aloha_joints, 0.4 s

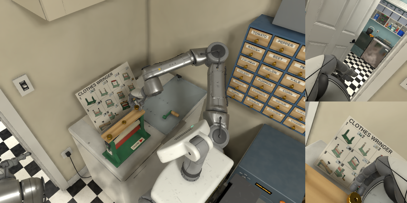R joints 120 74 -102 121 -97 61 -109, 531 -166 246, 0 0 -100, 100 9 0, 30, tips 15 28 134, 26 74 135, 7 74 135, -11 43 71. L joints 31 52 22 129 51 -93 98, 606 422 375, 62 -65 -44, -69 -72 7, 104, tips 9 10 133, 25 -112 135, 6 -113 135, -11 -113 131. Torso joints 679. Base. Camera -74 334 1124, 47 -49 -73, -71 -70 1
[0.536, 0.901, 0.383, 2.249, 0.898, -1.631, 1.716, 1.00, 0.009, 0.010, 0.133, 0.025, -0.112, 0.135, 0.006, -0.113, 0.135, -0.011, -0.113, 0.131, 2.095, 1.290, -1.785, 2.116, -1.700, 1.060, -1.905, 0.29, 0.015, 0.028, 0.134, 0.026, 0.074, 0.135, 0.007, 0.074, 0.135, -0.011, 0.043, 0.071, 0.679, 0.000, 0.000, 0.000]

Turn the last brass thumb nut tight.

[0.536, 0.901, 0.384, 2.249, 0.898, -1.631, 1.716, 1.00, 0.009, 0.010, 0.133, 0.025, -0.112, 0.135, 0.006, -0.113, 0.135, -0.011, -0.113, 0.131, 2.099, 1.285, -1.785, 2.117, -1.702, 1.071, -1.883, 0.23, 0.016, 0.032, 0.134, 0.026, 0.070, 0.135, 0.007, 0.070, 0.135, -0.011, 0.043, 0.071, 0.679, 0.000, 0.000, 0.000]
